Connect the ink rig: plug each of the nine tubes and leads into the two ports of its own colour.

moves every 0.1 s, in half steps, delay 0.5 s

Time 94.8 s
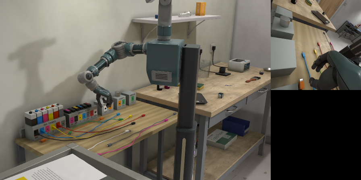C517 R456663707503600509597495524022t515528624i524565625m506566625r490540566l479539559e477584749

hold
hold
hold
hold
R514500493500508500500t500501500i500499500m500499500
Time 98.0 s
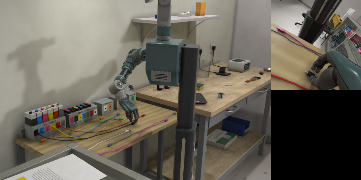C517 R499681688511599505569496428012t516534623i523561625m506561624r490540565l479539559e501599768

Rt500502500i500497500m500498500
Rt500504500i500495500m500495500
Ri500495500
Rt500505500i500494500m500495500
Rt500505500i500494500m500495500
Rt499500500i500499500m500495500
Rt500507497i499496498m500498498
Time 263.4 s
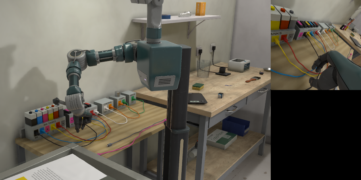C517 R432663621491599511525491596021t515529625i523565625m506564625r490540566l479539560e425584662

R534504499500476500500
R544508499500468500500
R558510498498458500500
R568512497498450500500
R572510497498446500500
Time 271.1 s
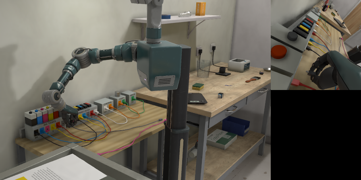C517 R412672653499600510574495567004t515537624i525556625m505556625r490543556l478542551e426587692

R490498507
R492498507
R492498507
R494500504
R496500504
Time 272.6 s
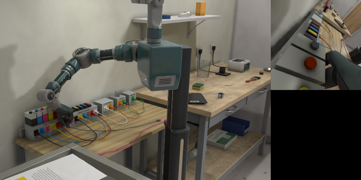C517 R405673658501600509575494566004t513538624i525556626m504556625r490543556l478542551e426587693

hold
hold
R494500502
R504500498
R504500498
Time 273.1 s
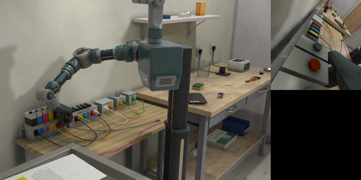C517 R404673659501600509575493566004t513538623i525557626m504557625r490543556l478542551e426587693

R502498498
hold
hold
Rt504525489i496486494m501487493
Rt503513495i497494497m501494496r500500503l501499503
Rt501499500i499502499m501502499r500496506l501497505
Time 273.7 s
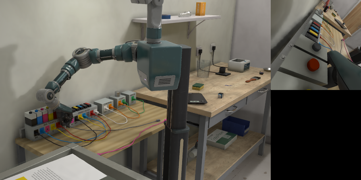C517 R405672659500600509575494566004t514538624i525557626m505557625r490543556l478542551e426587694

Rt500494501i500505500m500505500r500496507l500498504
Rt500493501i499504500m500505500r500498506
R502498500i499503500r500501503l500500502
Rt500498500i499501500m500502500r500500502
Rm500500501r500500502
R504496498m500499500l501500502
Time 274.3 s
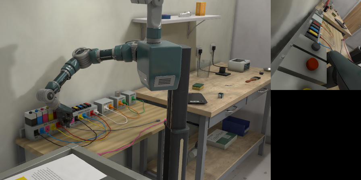C517 R404673659500600509575494566011t515534624i525561625m506561625r490539563l478539556e426587693

R504494498
R511486491500498500500
R523476480500496500500l500500501
R535474463500486500500
R548482446500472500500
R561492429500458500500
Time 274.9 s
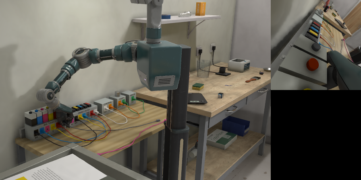C517 R405672659500600509575494566016t515531624i524563625m506563625r490540566l479539558e426587694

R568496421502450502500e491496438
R570498417502448502500e492498426
R570498417500446500500e496502418
R570500419500446500500e500504418
R570500419500446502500e505496405
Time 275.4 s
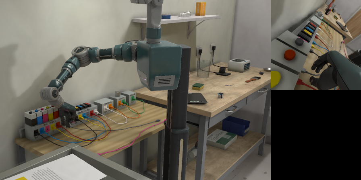C517 R413668650498600509564494576016t515531624i524563625m506562625r490540566l479539560e425585689

R570500417500446502500e511492401
R568498417500446500500e517496404
R570500419500446500500
R570506421500446500500
R568510421498446502500e534534423
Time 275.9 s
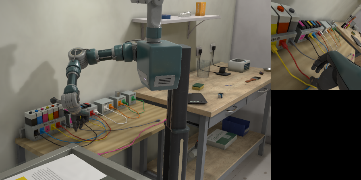C517 R430667628493599507520494598016t515531624i524563625m506562625r490540566l479539560e424584666

R566514421498448502500e538564443
R557518432498452500500e537568457
R542524449498460500500e532556470
R526526470500470502500e523542484
R513528489500480502500e514532497
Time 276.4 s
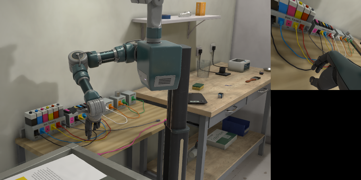C517 R448668606490599503470494595016t515531624i524563625m506562625r490540566l479539560e431587641

R504522500498490500500e504520506
R500510502498496500500
hold
R502500500
hold
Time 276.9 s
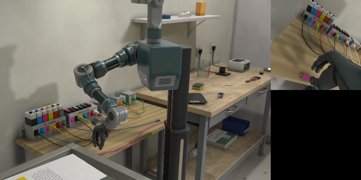C517 R460674591489599499437494578016t515531624i524563625m506562625r490540566l479539560e439601634

R500504498m500501500
R498512494500502500500e504516504
R498520494e509528507
R500522498500502500500e509530509
R500518500e507524508
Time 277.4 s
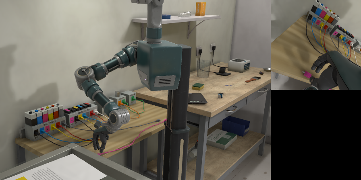C517 R460676592489599497435495576016t515531624i524563625m506562625r490540566l479539560e439602635

R502516500e507522508
R502512500e505516508
hold
hold
Rt500503500i500497500m500499501
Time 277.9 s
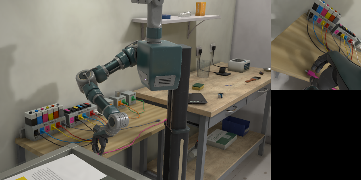C517 R459681590489599498436495576017t515531624i524563625m506563625r490540566l479539560e441607636

Rt500505500i500495500m500497501
R502502500i500495500m500496501
Rt500504500i500494500m500496500
Rt500499500i500499500m500495500
Rm500495500
Rm500495500
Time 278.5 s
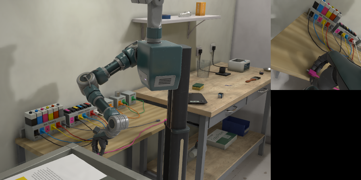C517 R459682591489599498436495576014t515533624i524561626m506562625r490540566l479539560e442609637

Rm500495500
Rm500494500
hold
Rt501506498i499496498m500497498r500500499
Rt502518494i498491497m499492495r500500497l500500498
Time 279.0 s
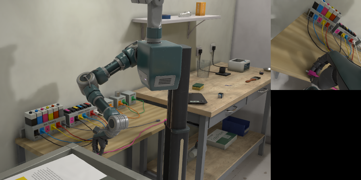C517 R458682591489599498436494576010t514533625i524558626m506559626r490540566l479539560e441609637

Rt503527489i498487495m499488493
Rt503529487i498486494m499486493r500500497l501500497
R504502500r500500497
R502492500t504528488r500500497l501501497e498502506
R498480500500502500500r500500497e497502508
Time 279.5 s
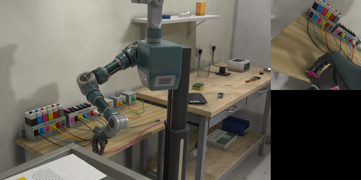C517 R458682591489599498436494576008t515534624i523557625m507556625r490540566l479539560e441609637

R486464505500510500500t504525490i496488496m498487494r500500497l500500498e487484509
R471454510500520500500t503520493i497490497m498489496r500501497l500500498e475462510
R449452516500534500500m498489495l500500498e469454518
R430460523500546500500t503521492i497489496r500501498l500501498e470460528
R420472526500554500500t503522492i497489496m499488495e472460528
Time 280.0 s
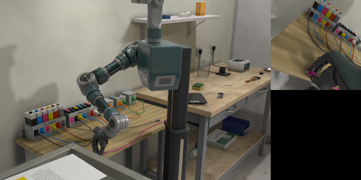C517 R459681590489599498436495577004t514536624i525555625m508556625r490540561l479540555e441610638

R416482528500556498500e473450520
R416488526500556498500r499501499l500501499e477442512
R416492526500556500500i497488495m498489494e482446507
R416494528500556500500t503524491i497487495m498488494r500502499e487466515
R416494530500554500500t504527489i497486494m498487493
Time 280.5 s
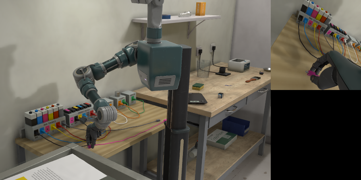C517 R446670595489599501461495592004t514536624i524556626m507555625r490541557l479540552e434600643

R423496538500554500500t504529487i496485493m498486492
R431498545500556500500t504531486i496484493m498485491
R444498554500556500500m501485492
R455500566500554500500t505530486
R462504577500552500500
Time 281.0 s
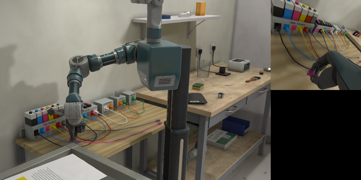C517 R422668603492599506512495599004t514536624i524555626m507554626r490542556l478542551e429589648

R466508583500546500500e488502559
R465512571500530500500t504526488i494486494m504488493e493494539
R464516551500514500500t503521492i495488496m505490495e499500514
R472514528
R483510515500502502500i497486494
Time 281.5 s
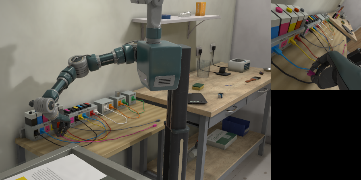C517 R406668617496599509559495580002t514537624i526555626m501553625r490543556l478542551e427591659

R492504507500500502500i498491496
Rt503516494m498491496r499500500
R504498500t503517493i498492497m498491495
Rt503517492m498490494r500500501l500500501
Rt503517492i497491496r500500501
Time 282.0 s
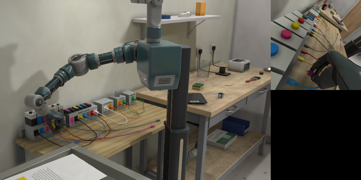C517 R397671632499600510574494567000t515544622i523550625m507551624r490543556l478542551e426591665

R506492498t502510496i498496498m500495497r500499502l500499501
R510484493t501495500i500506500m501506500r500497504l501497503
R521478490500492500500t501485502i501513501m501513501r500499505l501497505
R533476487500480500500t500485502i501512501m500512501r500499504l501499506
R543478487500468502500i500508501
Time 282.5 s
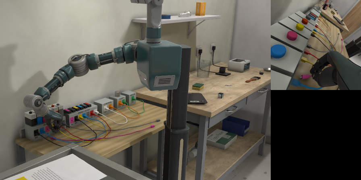C517 R396672632498600510574495567000t515546622i524550625m505550624r490543557l478542552e426591665

R547478486500460502500t500495501r500500502l500501503
R553480488500456502500r500500502e494460500
R555480488500456502500r500500502l500500501e496452496
R549482488500460500500r500500502
R539486489500466500500
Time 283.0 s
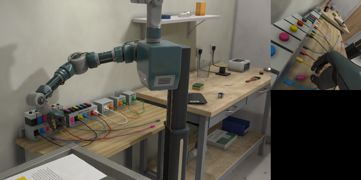C517 R401667630497600509567495574016t515532624i524563626m506563625r490540562l479539557e425587669

R530492494500476500500
R520492495500484500500
R510496497
R506498498
hold
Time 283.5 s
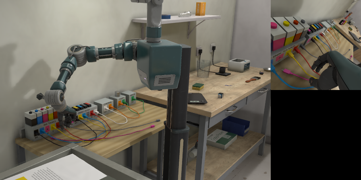C517 R414662628492599507534496594021t515529625i524564626m506564625r490540565l478539560e424578669

hold
R494502500500504500500t500502500i500498500m500499500
R484508505500508498500t500507499i500496499m500497499r500500499l501500499
R473512508500514496500t500503500i500497500m500498500r500500501l501500500
R463518511498518494500t500503499i500498499m500498499r500500501
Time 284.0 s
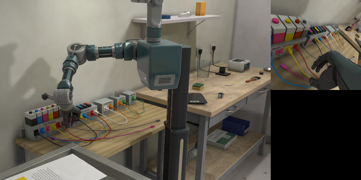C517 R417661627492599506524496597021t515529625i524564626m506564625r490540566l478539560e424577669

R451524514498524494500t501507498i499496499m500496499r500500499l500500498
R447534516497526492500t500499500i501500500m500499500r499500500l499500500
R463550511498518494500i500501501m500500501r500500501l500500501
R484564505500508498500t499496501r500500501
R498560502
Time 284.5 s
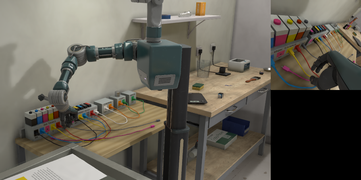C517 R411664629495600506533496594013t515533624i524561625m506562625r490540566l479539560e424580669

R504548500500500502500
R504530500
R502516500
R502506498
hold
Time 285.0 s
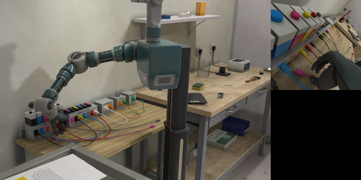C517 R403678631501600506546495589013t515533624i523561626m506561625r490540566l479539560e426590666

hold
Rt500504501i500494500m500495500
hold
Rt500504501i500494500m500495500
Rt500506500i500493500m500495500
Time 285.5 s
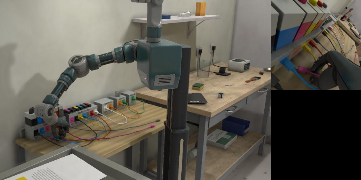C517 R403682631500600505546495589012t515534624i523560626m506561625r490540566l479539560e426593664

Rt500508499i500494499m500495500
Rt500509499i500493499m500494500
Rt500510499m500494500
Rm500494499
Rt500512496i499496498m500495497r500500499l500500499
Rt501520494i498494498m499491496r500500497l500500497
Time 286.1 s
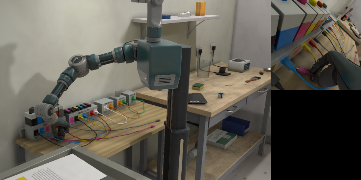C517 R402682631499600505546496589002t515537626i524552626m506554626r490540566l479539560e426592664

Rt502524492i497493497m499490495l501500497
R506496502r500500497
R506486502500496500500m498491495r500500497l501501497
R504464500500492500500
R504446496500490500500i498493497r500500497l500500498
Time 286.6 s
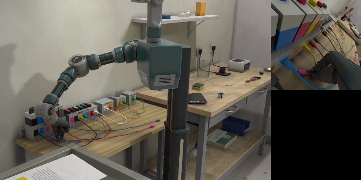C517 R402682631500600505546496589000t515538627i524546624m507550626r490540566l479539559e426592664

R504436478500478500500r500500497l500500498
R507438455502466500500l500500498
R507458427502456500500r500501497l500501498
R507482411502450500500l500501498
R515498407500450500500
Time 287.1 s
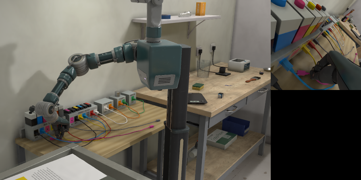C517 R403677631500600505542496591000t514541626i523545624m506549626r490540561l479540555e425588667

R528504414500452500500r500501499l500501499
R553512434500462500500
R577520454500472500500r499502499
R588526467498478500500
R590528471498480500500e511532483
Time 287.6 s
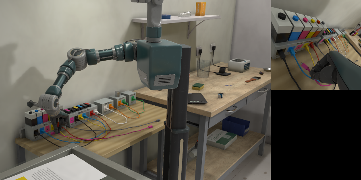C517 R404666615498600505507495600000t513541626i523545624m506549626r490541557l478541552e427582653

R588528471500480500500t503521493e515558487
R584528474500482500500e519576493
R563532479500488500500e522572496
R541538489500492500500e522562496
R520534497e516544501
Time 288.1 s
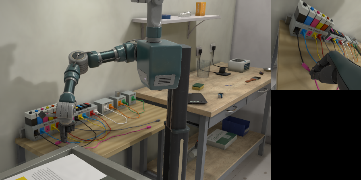C517 R421671600497600504477496597000t513541626i523545624m506549626r490543556l478542551e430586644

R510524501e510530503
R504512502e506518502
hold
hold
Ri498495498
